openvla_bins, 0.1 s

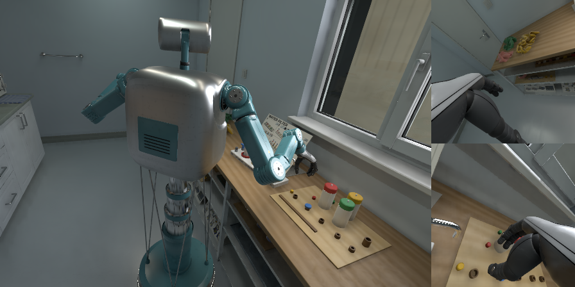R 442 146 1128, -9 89 44, 99 11 -2, 42, tips 15 18 124, 24 76 126, 6 76 126. L -486 -229 1451, -8 90 43, -38 37 -85, 96, tips 15 12 123, 21 -106 124, 4 -106 125. Base. Camera 741, 8 -90 -43

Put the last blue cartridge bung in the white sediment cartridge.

130 145 120 127 136 131 114 128 128 128 128 128 128 128 128 128 128 128 128 128 128 128 255 128 128 128 128 128 128 128 128 128 128 128 128
